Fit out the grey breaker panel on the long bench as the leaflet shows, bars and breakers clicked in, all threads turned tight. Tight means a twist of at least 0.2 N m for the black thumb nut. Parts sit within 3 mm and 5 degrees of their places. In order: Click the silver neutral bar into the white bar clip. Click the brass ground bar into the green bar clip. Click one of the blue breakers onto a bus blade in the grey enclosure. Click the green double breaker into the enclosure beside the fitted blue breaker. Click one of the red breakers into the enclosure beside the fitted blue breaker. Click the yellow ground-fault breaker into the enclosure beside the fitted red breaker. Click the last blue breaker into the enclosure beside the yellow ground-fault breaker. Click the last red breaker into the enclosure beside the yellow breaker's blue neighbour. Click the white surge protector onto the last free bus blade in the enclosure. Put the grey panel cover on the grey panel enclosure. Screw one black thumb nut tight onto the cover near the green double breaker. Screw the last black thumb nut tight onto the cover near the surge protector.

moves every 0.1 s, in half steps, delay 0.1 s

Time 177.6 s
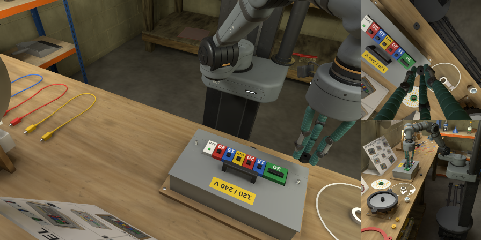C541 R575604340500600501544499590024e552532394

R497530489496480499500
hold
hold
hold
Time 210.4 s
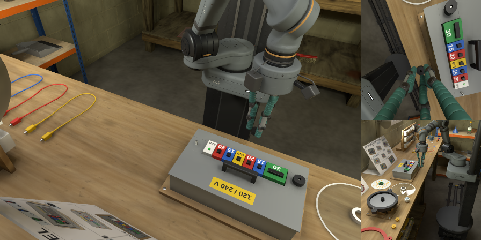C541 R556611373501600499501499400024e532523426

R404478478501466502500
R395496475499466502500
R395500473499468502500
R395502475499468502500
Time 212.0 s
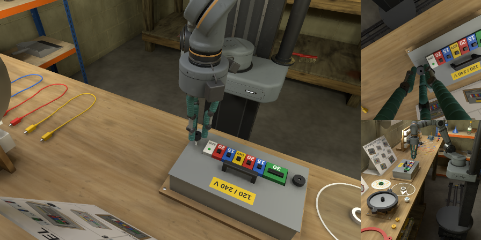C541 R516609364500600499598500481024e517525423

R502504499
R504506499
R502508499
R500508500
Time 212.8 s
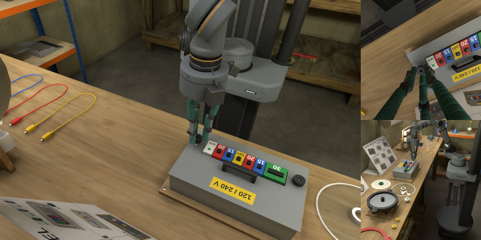C541 R516612363500600499598500481024e517526422

R500510500
R500508500
hold
hold
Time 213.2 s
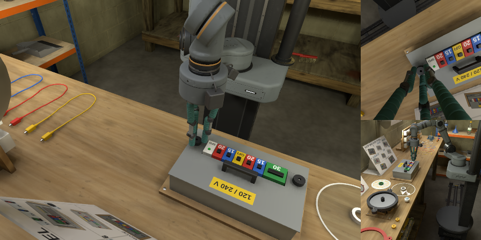C541 R516614363500600499598500482024e517526422

R502504501500542500500
R502504501500584500500
R502504501501602498500
R502502501501602498500
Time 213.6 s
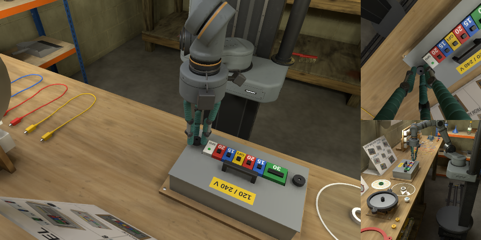C541 R516614363500600500584500445024e517526422

R502502501501602498500
R502502501501602498500
R502502501501602498500
R502502501501602498500e497504503
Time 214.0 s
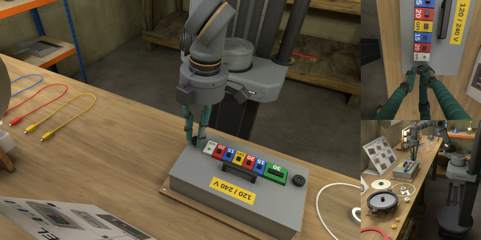C541 R516614363500600500524500403024e517526422

R502502501501602498500
R502502501499602498500
R502502501499602498500
R502502501501602498500
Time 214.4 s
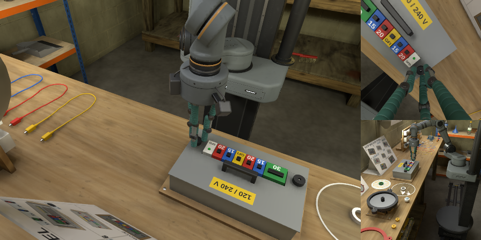C541 R516614363500600500451500413024e517526422

R502502501501602498500
R502502501501602498500
R502502501501602498500
R502502501501594498500e498504501
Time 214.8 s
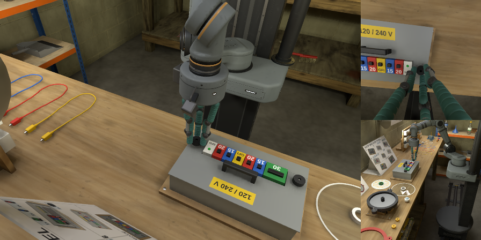C541 R516614363500600500404500471024e517526422

R502502501501558498500
hold
R502502501501504498500
hold
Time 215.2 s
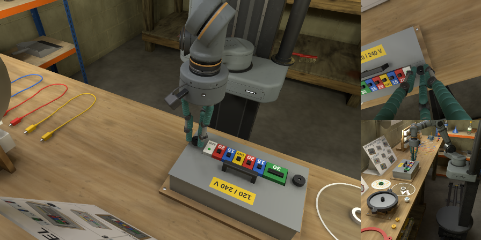C541 R516614363499600500400499506024e517527421

hold
R500500500500498500510
R500500500500492500507
R500498500501454498500
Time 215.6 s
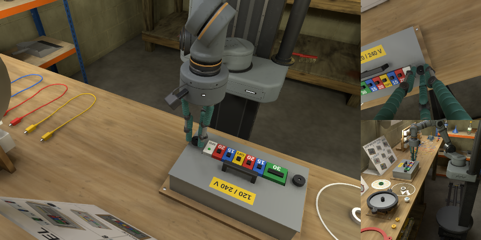C541 R516614363499600500400499506028e517527421

R500498500501414498500
R499500498498396499500
R501500498498394499500
R500500500500392500500
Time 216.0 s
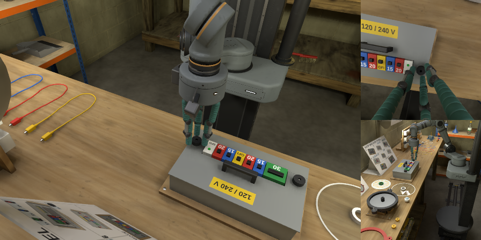C541 R516614363500600500415500447031e517526422

R500500500499392502500
R500500500499392502500
R499500502500392500500
R499500502500394500500
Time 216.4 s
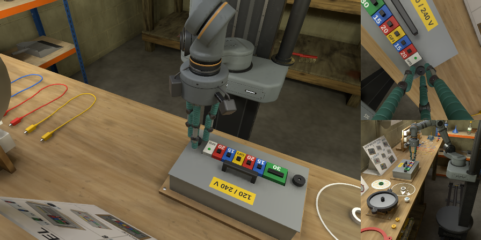C541 R516614363500600500480500402031e517526422

R500500500500394500500e498506501
R500500500499392502500
R500500500499392502500
R501500498500392500500
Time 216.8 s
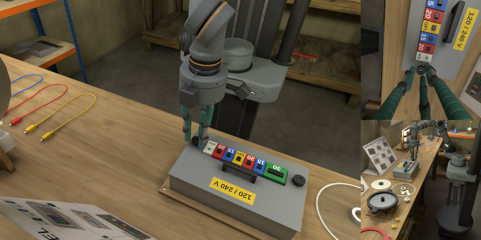C541 R516614363500600499564500423031e517526422

R500500500502392501500
R500500500502392501500
R500500500500394500500
R500500500500394500500
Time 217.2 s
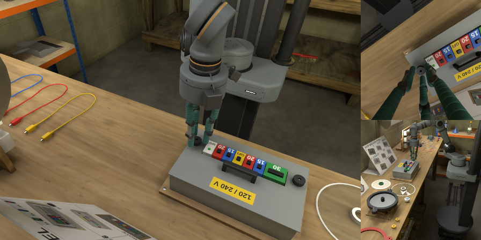C541 R516614363500600500599500483031e517526421

R500500500500392500500
R500500500500392500500
R500500500500392500500
R500500500499392502500
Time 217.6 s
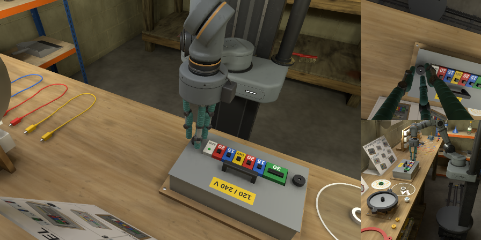C541 R516614363500600500581500559031e517526422

R500500500499392502500
R500500500499392502500
R500500500500394500500
R500500500502394501500
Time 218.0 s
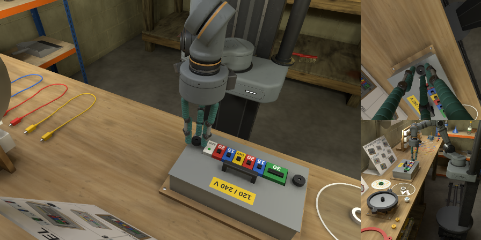C541 R516614363500600499513501599031e518526422

R500500500499392502500e497508497
R500502500499392502500
R499500502500398500500
R500500500500422500500
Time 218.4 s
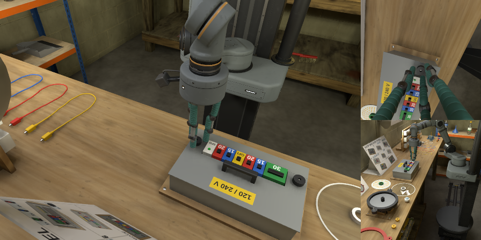C541 R516614364500600500438500579031e517526422

R501500498500450500500
R500500500500476500500
R500500500500492500500
hold
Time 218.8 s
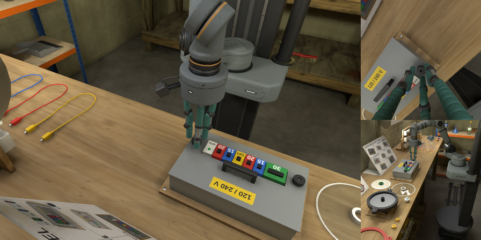C541 R516614363500600500416500555031e517526422

R500500500500500500483
hold
hold
hold
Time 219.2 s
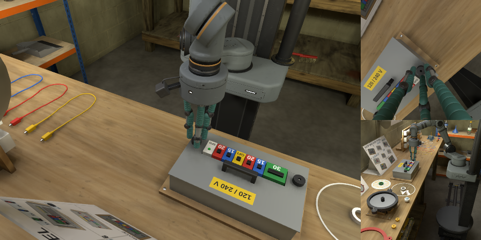C541 R516614363500600500416500555025e517526422

hold
hold
hold
hold
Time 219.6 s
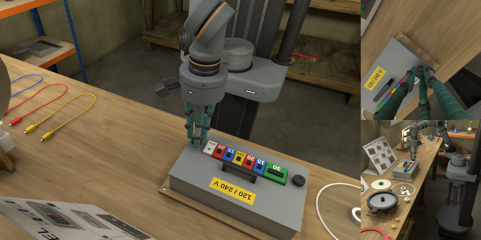C541 R516614363500600500416500555024e517526422

R500500500500508500500
R500500500500544500500
R500500500500582500500
R500500500500600500500
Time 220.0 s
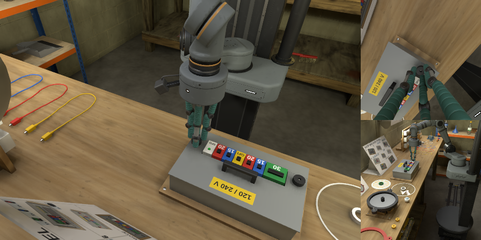C541 R516614363500600500437500578024e517526422

R500500500500604500500
R500500500501606498500
R500500500501606498500
R500500500500604500500
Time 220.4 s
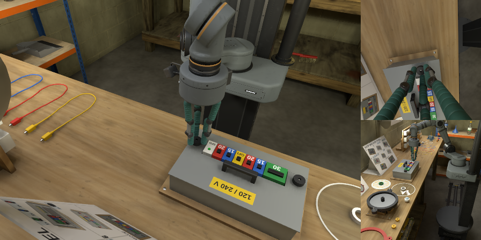C541 R516614363500600500501500600024e517526421

R500500500500604500500e498506501
R500498500501604498500
R500498500499604498500
R500498500500604500500
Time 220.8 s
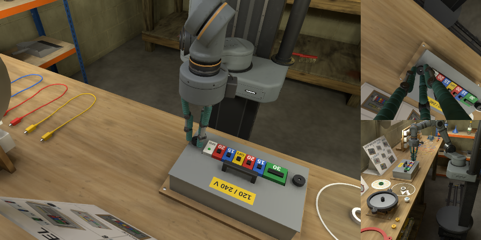C541 R516614363500600500571500571024e517527421

R500498500500606500500
R500498500498606499500
R500498500498604499500
R500498500498604499500
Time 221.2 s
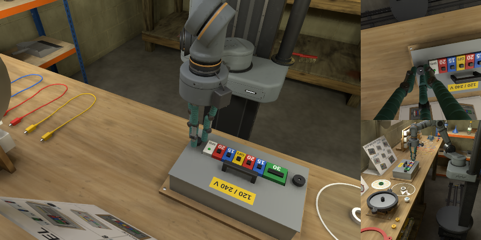C541 R516614363500600500600500500024e517526421

R500498500499604498500
R500498500499604498500
R500498500498606499500e497506503
R500498500500606500500
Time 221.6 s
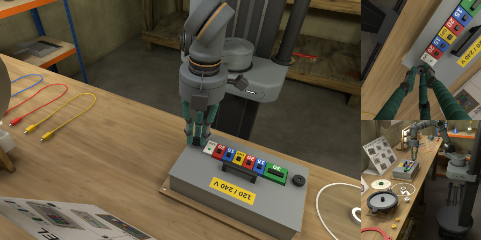C541 R516614363500600500572500430024e517526421

R500498500500604500500
R500498500500604500500
R500498500498604499500
R500498500498604499500
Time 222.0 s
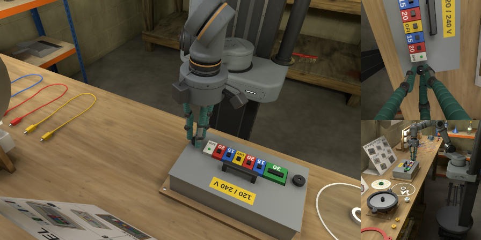C541 R516614363500600500502500400024e517527421

R500498500500604500500
R500498500501606498500
R500498500499606498500
R500498500500604500500
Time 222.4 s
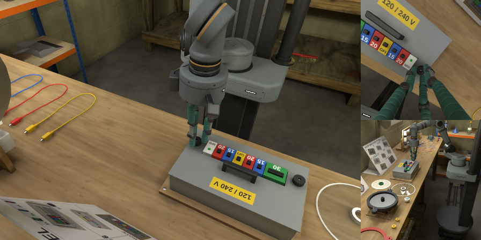C541 R516614363500600500431500428024e517526421

R500498500500604500500e498506501
R500498500500604500500
R500498500500598500500
R500498500500562500500
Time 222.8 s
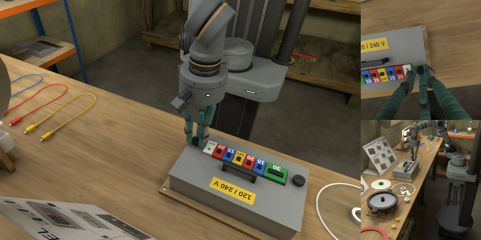C541 R516614363500600500400500496024e517527422

hold
hold
R500498500500500500500
R500498500500500500510
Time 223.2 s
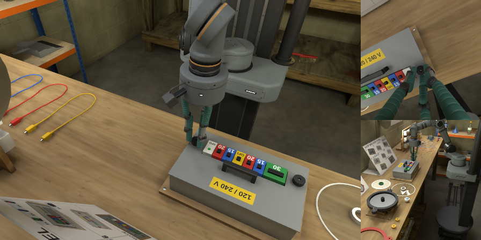C541 R516614363500600500401500515024e517527422

R500498500500500500507
hold
hold
R500500500500492500500
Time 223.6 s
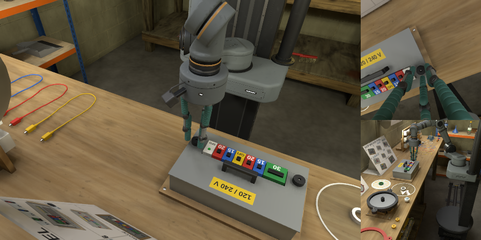C541 R516614363500600500401500515031e517527422

R500500500500454500500
R500500500500414500500
R500500500500396500500
R500500500500392500500
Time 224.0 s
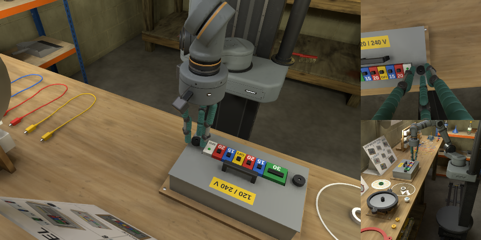C541 R516614363500600500404500472031e517527422

R500500500500392500500
R500500500500390500500
R500500500499390502500
R500500500499392502500
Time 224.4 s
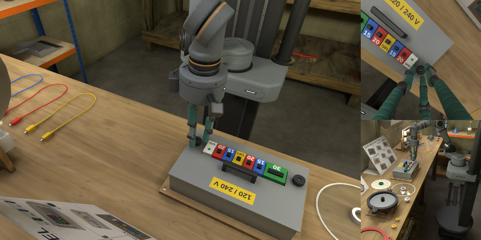C541 R516614363500600500454500411031e517526421

R500500500500390500500
R500500500500390500500
R500500500500392500500
R500500500500392500500
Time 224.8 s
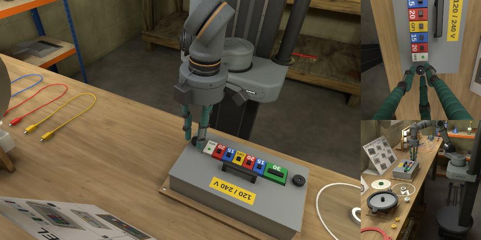C541 R516614363500600500533500406031e517526422

R500500500500390500500e498504501
R500500500499390502500
R499500502499392502500
R502500501500392500500
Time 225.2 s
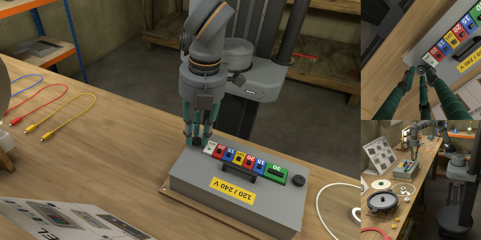C541 R516614363500600499591500459031e517526422

R500500500502392501500
R498500499502390501500
R500500500500390500500
R500500500500390500500
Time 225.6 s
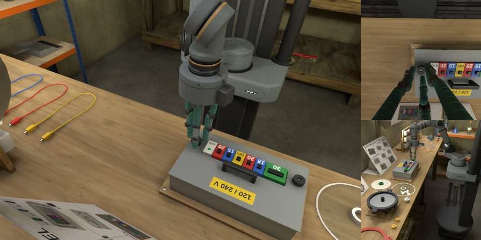C541 R516614363500600500592500539031e517526421

R500500500499392502500
R500500500499392502500
R500500500500390500500
R500500500500390500500e496506499
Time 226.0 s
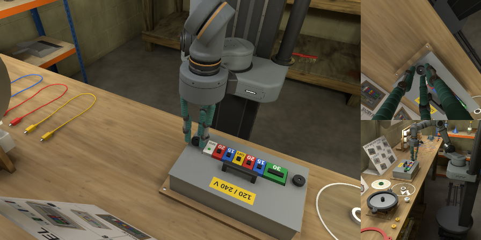C541 R516614363500600500535500594031e517526422

R501500498500392500500
R500500500499392502500
R500500500499390502500
R500500500500396500500
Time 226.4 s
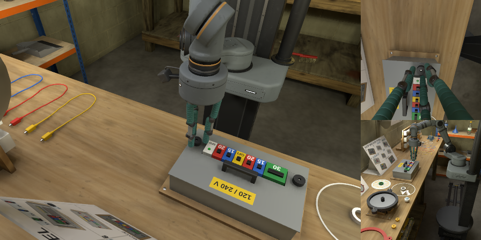C541 R516614363500600500456500590031e517526422

R500500500500420500500
R500500500500450500500
R500500500500476500500
hold
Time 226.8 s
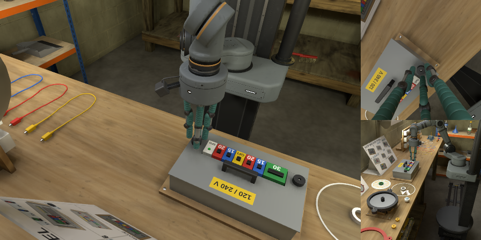C541 R516614363500600500417500556031e517526421

hold
R500500500500500500483
hold
hold
hold
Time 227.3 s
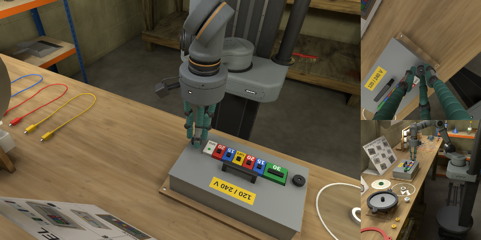C541 R516614363500600500417500555026e517526421

hold
hold
hold
hold
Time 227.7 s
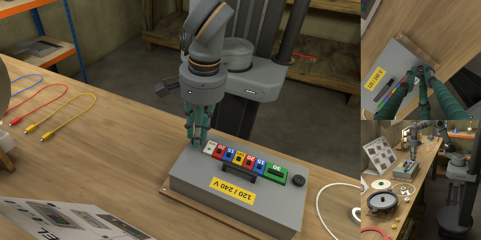C541 R516614363500600500417500555024e517526421

R500500500500508500500
R500500500500544500500
R500500500500582500500
R500500500500600500500
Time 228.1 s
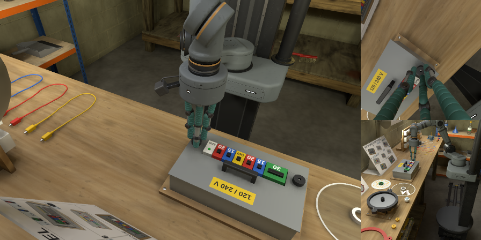C541 R516614363500600500425500566024e517526421

R500500500500604500500e498506499
R500500500500604500500
R500500500500606500500
R500500500501606498500
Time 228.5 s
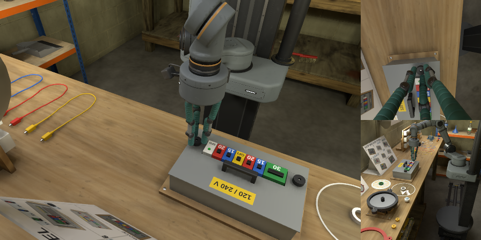C541 R516614363500600500491500600024e517526422

R500500500501604498500
R500500500501604498500
R500500500501604498500
R500498500501604498500
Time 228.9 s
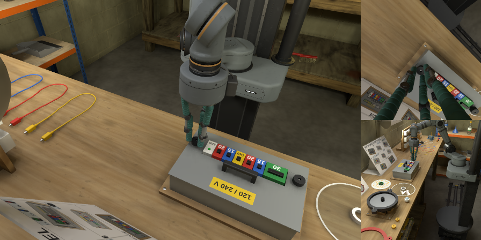C541 R516614363500600500564500577024e517526421

R500498500499606498500
R500498500498606499500
R500498500500604500500e498506501
R500498500500604500500
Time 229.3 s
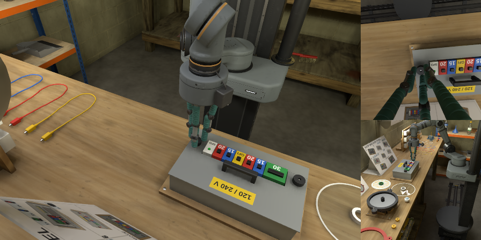C541 R516614363500600500600500509024e517526421

R500498500498604499500
R500498500498604499500
R500498500498606499500
R500498500498606499500
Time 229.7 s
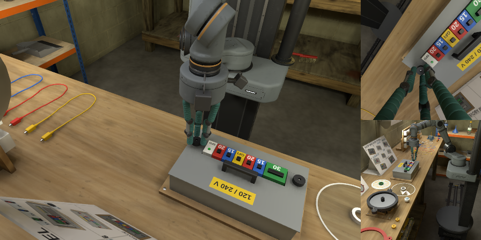C541 R516614363500600500578501437024e517526421

R500498500498604499500
R500498500498604499500
R500498500498604499500
R500498500498604499500
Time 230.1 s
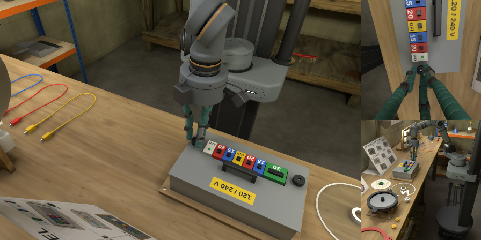C541 R516614363500600500511500401024e517526421

R500498500498604499500e497506503
R500498500498604499500
R500498500498606499500
R500498500500606500500
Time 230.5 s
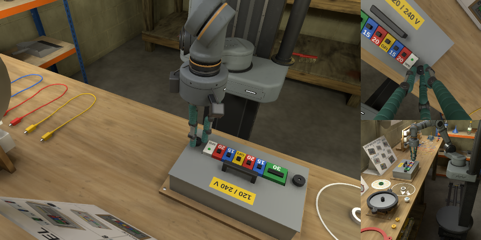C541 R516614363500600500438500422024e517527422

R500498500501604498500
R500498500499604498500
R500498500500598500500
R500498500500562500500
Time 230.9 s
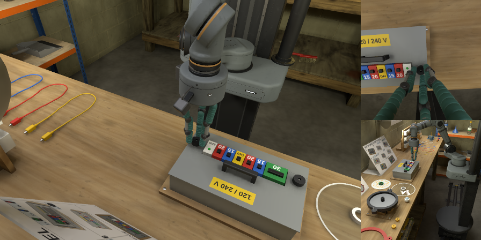C541 R516614363500600500401500488024e517526422

hold
hold
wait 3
R500496500
hold
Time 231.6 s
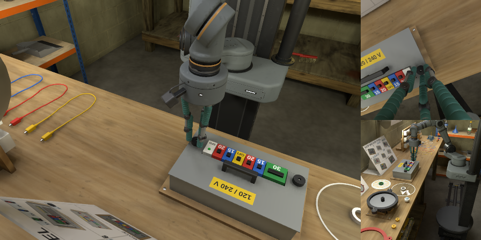C541 R516614363500600500401500515024e517526422

hold
R500496500500500500510
R500496500500500500507
hold
hold
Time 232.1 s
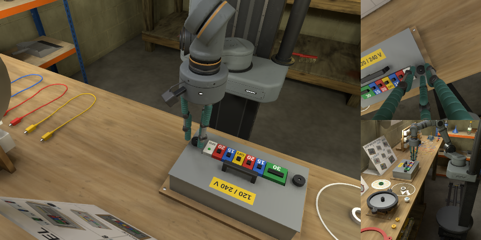C541 R516614363500600500401500515031e517526422

R500500500500476500500
R500500500500436500500
R500500500500406500500
R502500501500394500500
